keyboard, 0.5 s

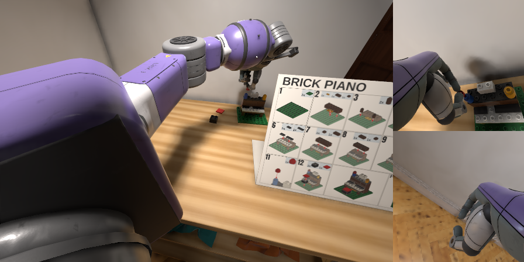R 527 65 -346, 1 100 0, 98 -1 -18, 7, tips 17 31 107, 18 63 108, 6 44 74, -10 40 66. L 219 268 601, -1 100 -1, 22 0 -97, 0, tips 18 -35 107, 19 -55 108, 7 -45 63, -10 -43 55. Base. Head 60 40. Camera 392, 0 64 76, 100 0 0

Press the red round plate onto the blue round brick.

R> x1 L> d1 f11 thumb 0 2 1 index 0 -2 1 middle 0 0 4 ring 0 1 3
